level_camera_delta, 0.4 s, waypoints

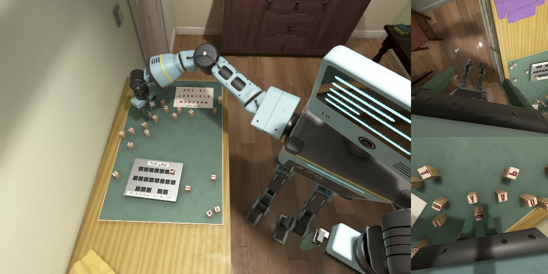R -286 890 718, -1 100 -1, -61 -2 -79, 17. L 251 503 35, 0 100 0, -84 0 53, 110. Base. Camera 949, 0 84 54, 100 0 0

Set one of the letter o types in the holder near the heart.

R510460480500501499483 L500500501500500500500 B500500500
